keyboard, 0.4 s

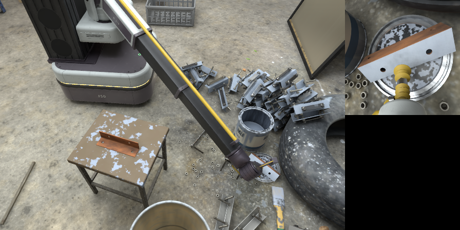R 408 1051 562, 53 71 47, 54 14 -83, 40. Camera 1091, -1 76 65, 100 1 0

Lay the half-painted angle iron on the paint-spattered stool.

> d12 f14 w9 x40
